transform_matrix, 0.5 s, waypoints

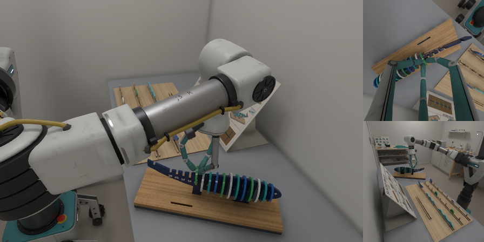R 584 -413 981, -5 4 -100, -4 100 4, 7, tips 0 -9 198, 12 7 200, -7 3 199. Base. Camera 386 -779 1429, 29 76 -59, 95 -32 5
matrix: -0.998 -0.038 -0.054 0.584 -0.040 0.999 0.036 -0.413 0.053 0.038 -0.998 0.981; gripper: 0.007; thumb: 0.000 -0.009 0.198; index: 0.012 0.007 0.200; middle: -0.007 0.003 0.199
base: 0.000 0.000 0.000

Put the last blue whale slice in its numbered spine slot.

matrix: -0.998 -0.038 -0.055 0.584 -0.040 0.999 0.036 -0.413 0.054 0.038 -0.998 0.985; gripper: 0.019; thumb: 0.000 -0.017 0.199; index: 0.015 0.008 0.199; middle: -0.015 0.008 0.199
